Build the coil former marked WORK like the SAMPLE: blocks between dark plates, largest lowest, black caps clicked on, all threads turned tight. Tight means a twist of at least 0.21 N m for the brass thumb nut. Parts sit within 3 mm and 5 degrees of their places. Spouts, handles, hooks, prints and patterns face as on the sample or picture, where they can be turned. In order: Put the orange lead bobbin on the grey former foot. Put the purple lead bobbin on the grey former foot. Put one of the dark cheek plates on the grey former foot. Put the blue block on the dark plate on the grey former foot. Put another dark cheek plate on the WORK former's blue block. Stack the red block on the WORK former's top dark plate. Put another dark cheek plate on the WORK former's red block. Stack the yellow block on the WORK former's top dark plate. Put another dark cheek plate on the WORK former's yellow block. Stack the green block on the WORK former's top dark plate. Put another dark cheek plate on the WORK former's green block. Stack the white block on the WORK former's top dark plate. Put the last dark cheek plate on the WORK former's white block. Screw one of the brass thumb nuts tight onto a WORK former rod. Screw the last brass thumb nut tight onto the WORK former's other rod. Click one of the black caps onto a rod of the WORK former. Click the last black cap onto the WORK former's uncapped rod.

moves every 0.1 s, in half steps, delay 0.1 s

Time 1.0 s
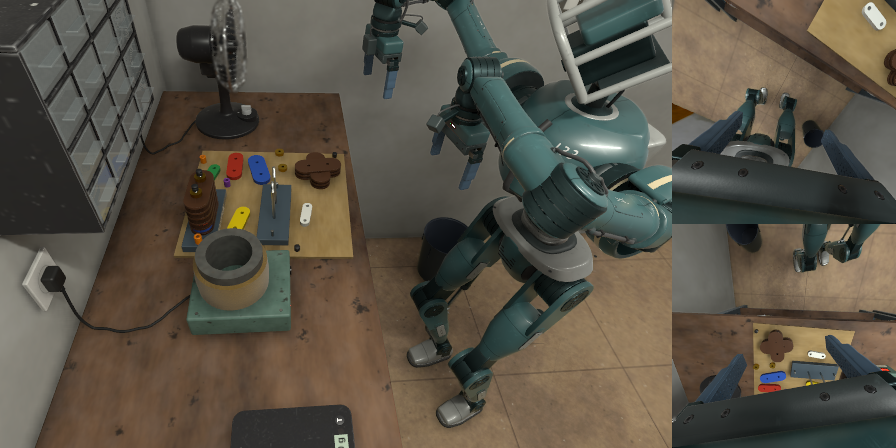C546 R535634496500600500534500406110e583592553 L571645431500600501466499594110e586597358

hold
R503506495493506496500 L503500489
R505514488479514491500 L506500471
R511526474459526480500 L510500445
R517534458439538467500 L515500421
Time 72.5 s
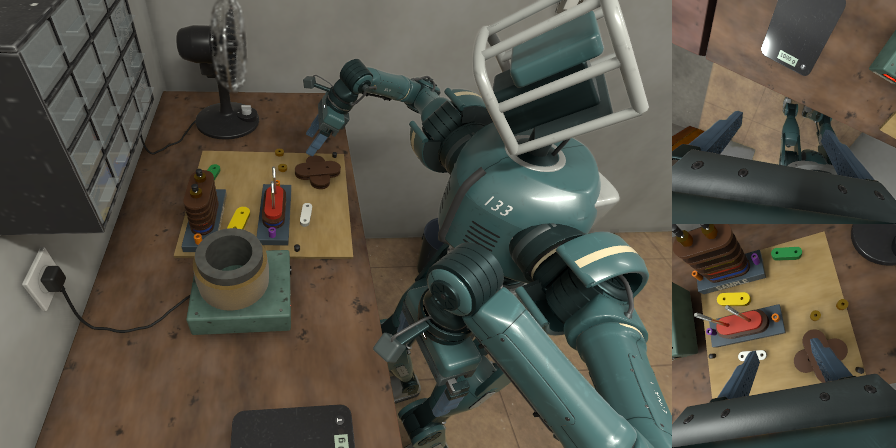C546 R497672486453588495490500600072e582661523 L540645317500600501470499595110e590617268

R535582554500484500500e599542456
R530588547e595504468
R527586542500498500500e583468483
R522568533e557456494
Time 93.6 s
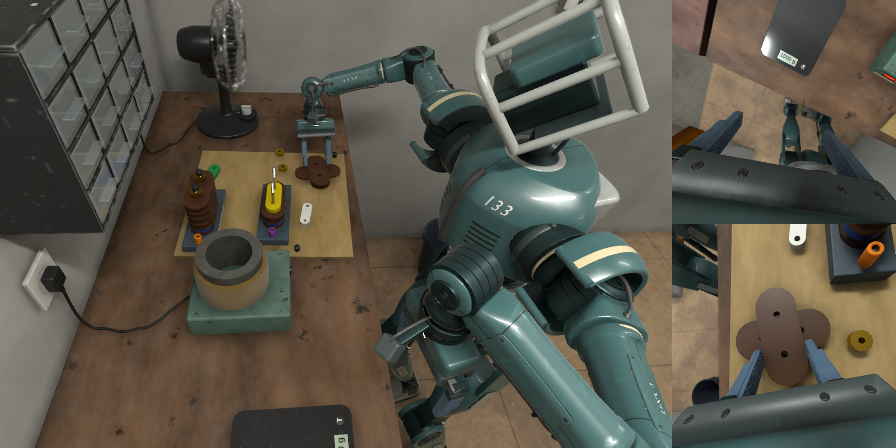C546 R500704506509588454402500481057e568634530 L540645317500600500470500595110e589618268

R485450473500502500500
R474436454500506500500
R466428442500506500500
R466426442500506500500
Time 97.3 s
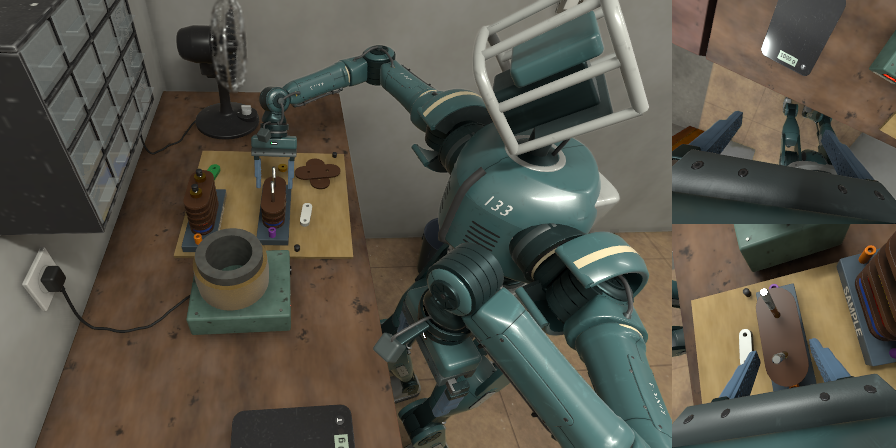C546 R473690460501588453400500498070e538632522 L540645317500600500470500595110e589618268

R500500500
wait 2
R501484502
R499464509503502501500
R491442524511506501500
R482434542520510502476
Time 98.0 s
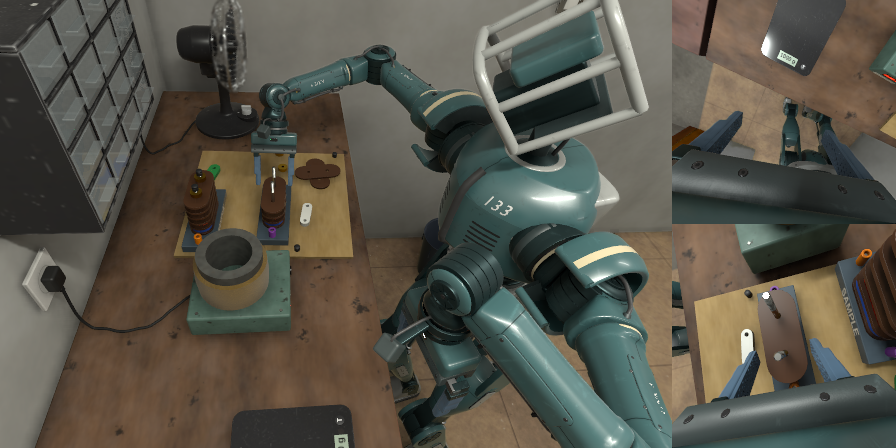C546 R473685462500589454400499499070e539632523 L540645317500600500470500595110e589618268

R455454553524512502500
R431488559527514504500
R420524552524514502500
R417546543522512503500
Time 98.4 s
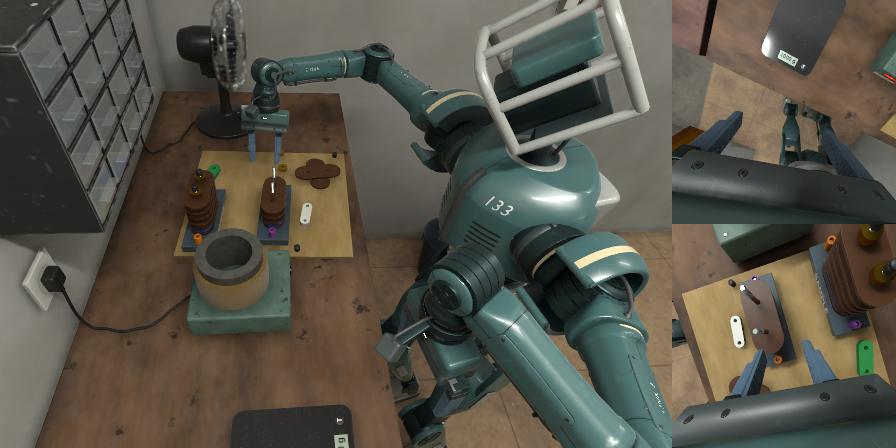C546 R462678473495596471400497508046e532631519 L540645317500600500470500595110e589618268

R418558538520510502500
R416560539520508502500
R417558541520508504500
R415554543520510504500e441508444
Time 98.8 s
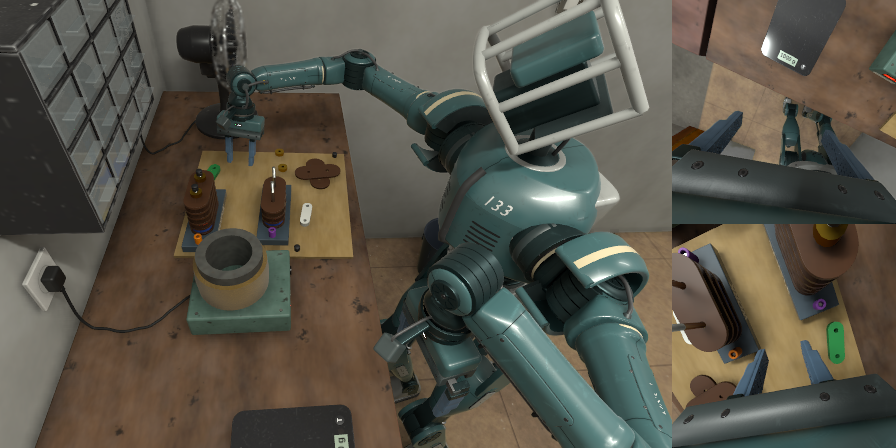C546 R443691483492599487401494515046e520633510 L540645317500600500470500595110e589618268

R417550547518510504500e436508435
R420542546518508502500
R439530537514506504500
R458520525509504503500
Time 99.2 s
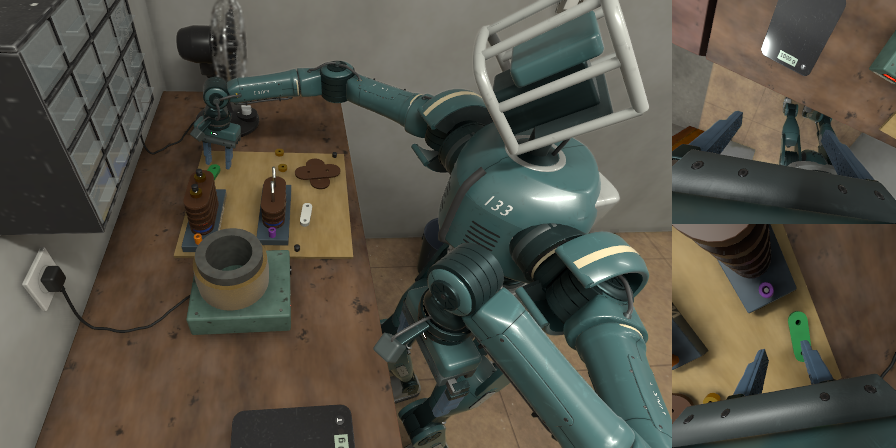C546 R428699491491600498402492520046e507635495 L540645317500600500470500595110e589618268

R478510516
R493504504503502501500
R498502501
hold
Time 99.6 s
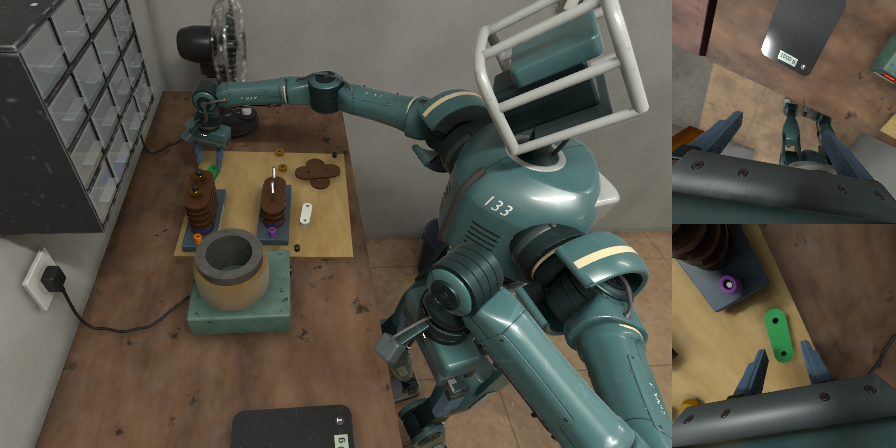C546 R425701494490599502403490522046e505636491 L540645317500600500470500595110e589618268

hold
hold
R503510501
R503522503
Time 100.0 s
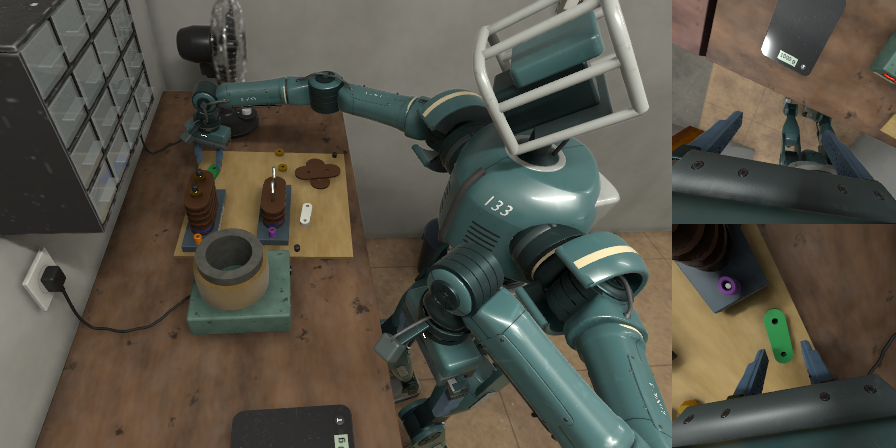C546 R425702494490599502403490522046e505637491 L540645317500600500470499595110e589618268

R501530504
R501530502
R501528502
R500522500
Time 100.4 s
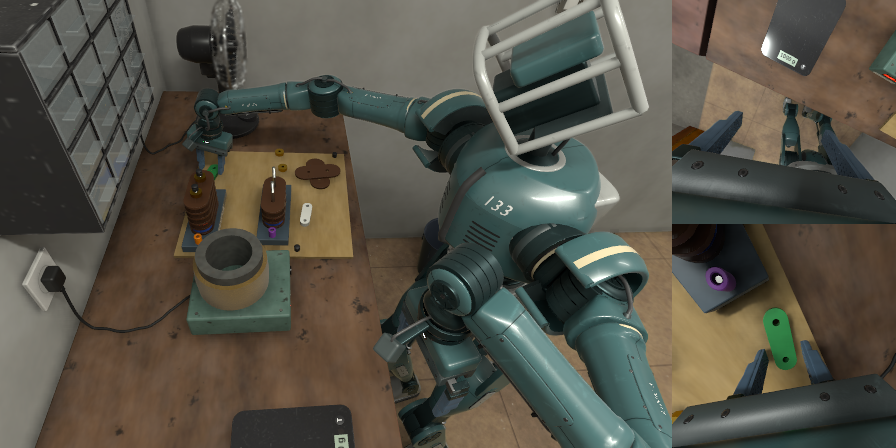C546 R425708495490599502403490521046e504640490 L540645317500600500470500595110e589618268

R500512500
R500504500
hold
R500500500500502500460
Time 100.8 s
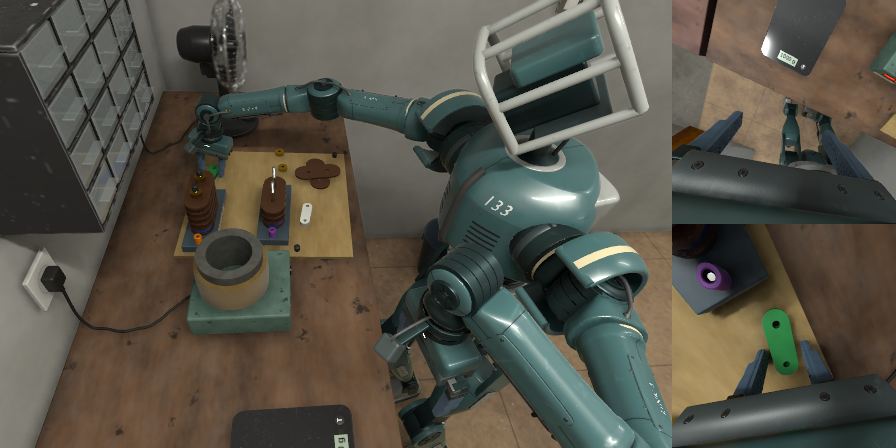C546 R425710494490599502403490521046e504640490 L540645317500600500470500595110e589618268

R500500500500502500460
R500500500500500500460
hold
hold
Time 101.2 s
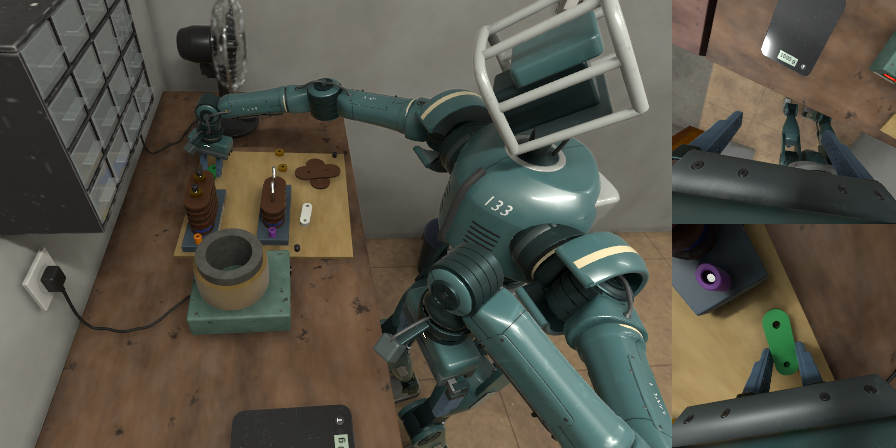C546 R425710494490599502403490522031e504640490 L540645317500600500470499595110e589618268

hold
R504486499
R511470494500498500500
R532456481500494500500
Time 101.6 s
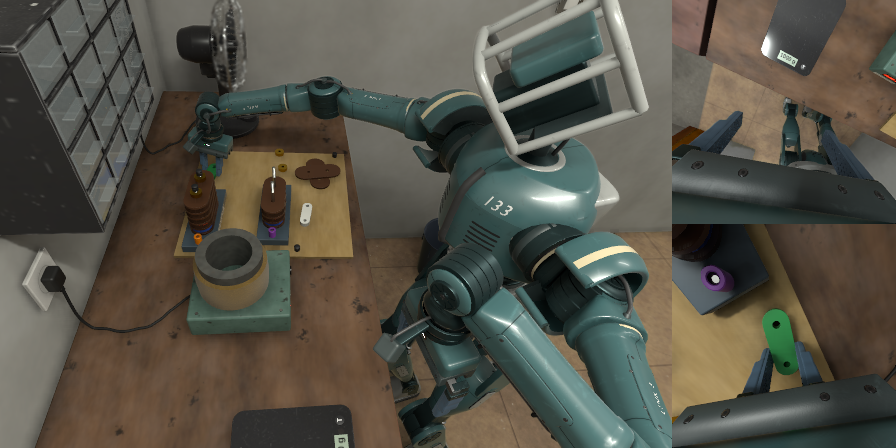C546 R427706493490599502403489521031e506639492 L540645317500600500470500595110e589618268

R552448468500490500500
R566444459500488500500
R569440456499488498500
R569438456499488498500
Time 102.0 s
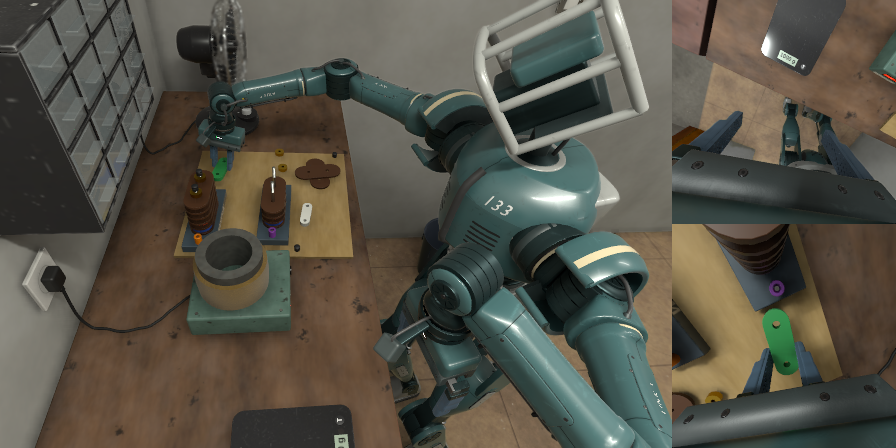C546 R438695486489599501402489513031e516633506 L540645317500600501470500595110e589618268

R569438456499488498500
R569438456499488498500
R568438456499488498500
R566440457499488498500
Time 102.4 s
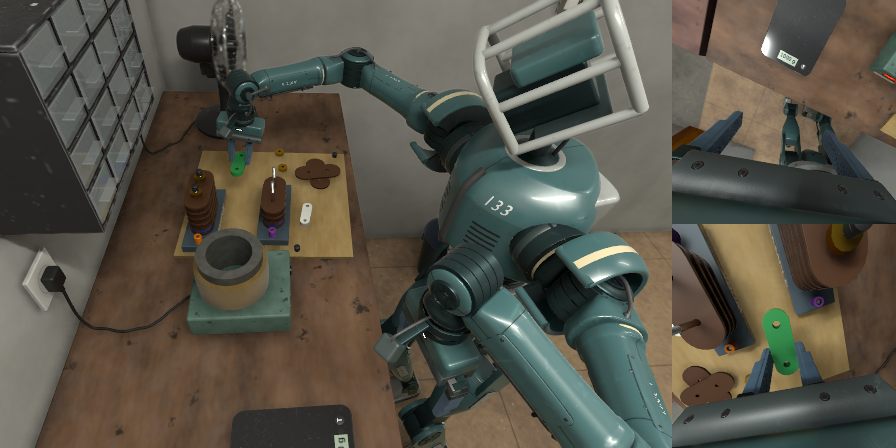C546 R455680475489599500401489504031e524629514 L540645317500600501470500595110e589618268

R564442457502488499500
R550454466502492499500
R534470476499494498500
R517484488
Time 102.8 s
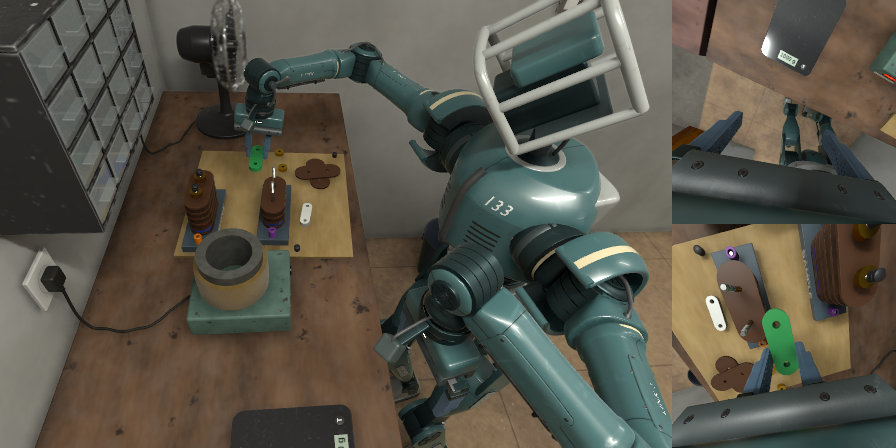C546 R464671469489599500401489498031e527628516 L540645317500600500470500595110e589618268

R505494496
hold
hold
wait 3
R511500488
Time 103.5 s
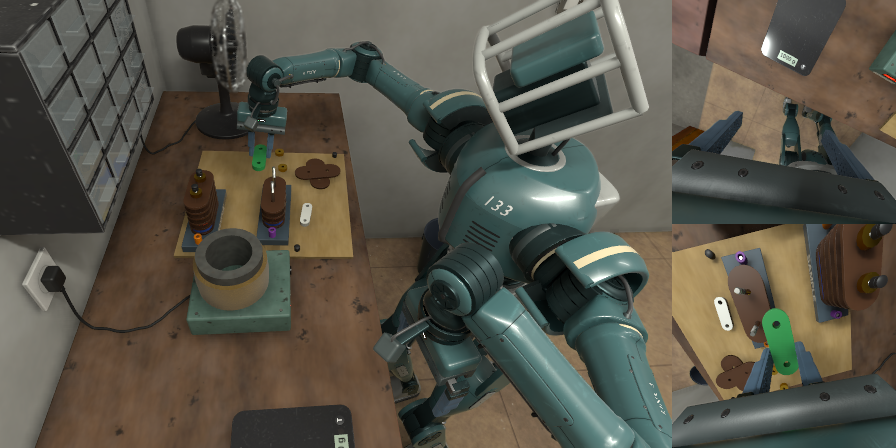C546 R464671469490599500401490498031e527628516 L540645317500600500470500595110e589618268

R521502474
R530502463
R535502459
R532502462
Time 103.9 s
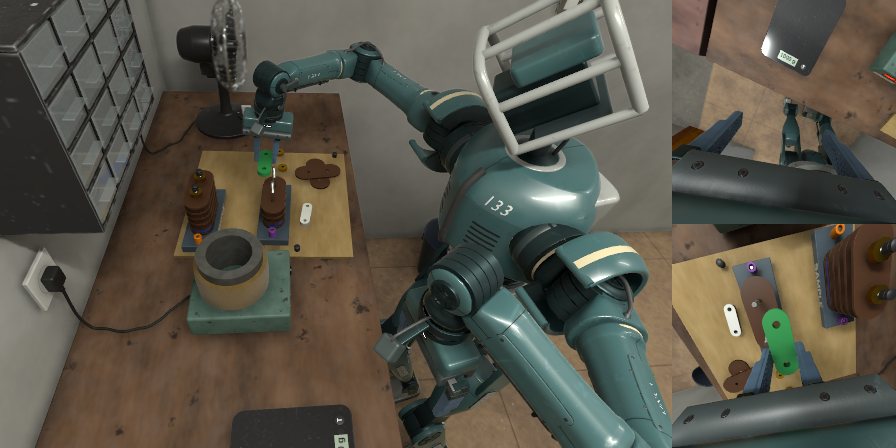C546 R471671460489599500401489498031e527628516 L540645317500600500470500595110e589618268

R526506470
R513512483e499492498
R504518494e500498500
R499530498e503502501
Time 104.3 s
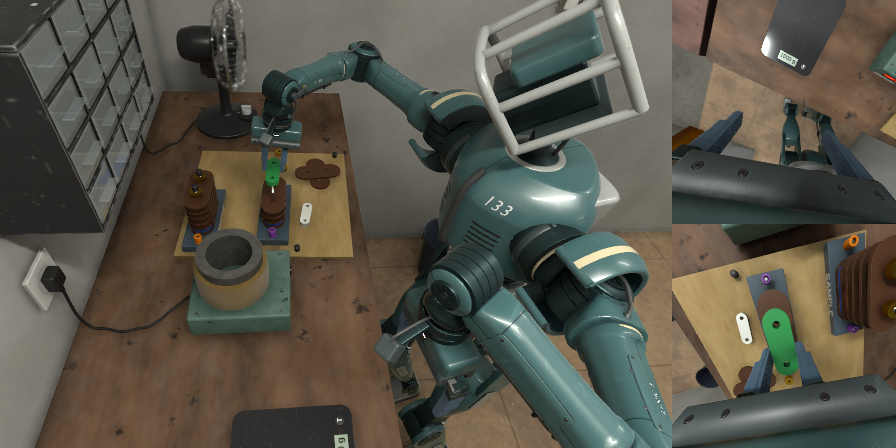C546 R473673457490599500401490498031e527627515 L540645317500600500470500595110e589618268

R500542500e500508500
R498538501
R500530500
R500516500
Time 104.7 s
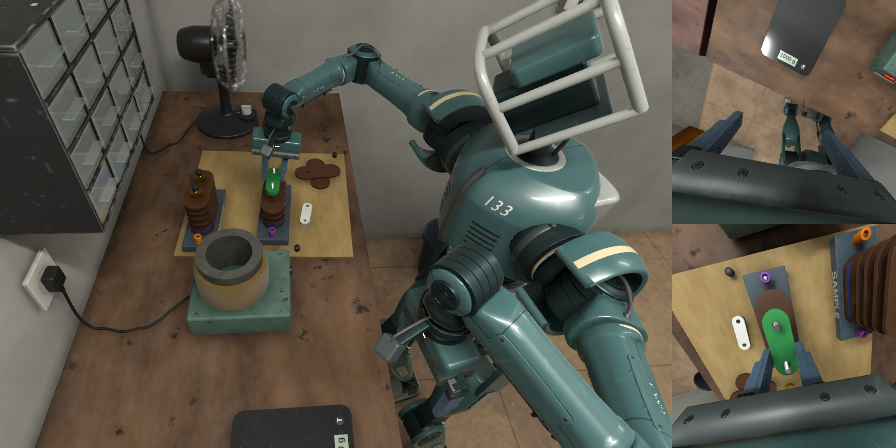C546 R473681457490599500401490498031e527629516 L540645317500600500470500595110e589618268

R500506500
hold
hold
R500508500
